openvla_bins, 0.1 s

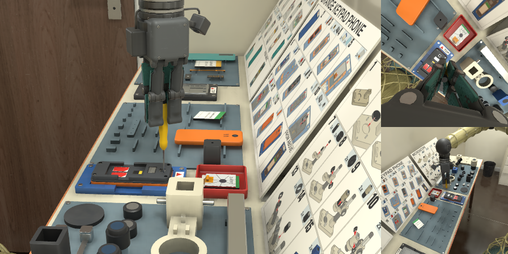R -42 -23 753, -1 92 39, 39 36 -85, 6. Base. Camera 404, 0 -92 -39

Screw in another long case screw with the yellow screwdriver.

125 128 128 130 92 112 0 128 128 128
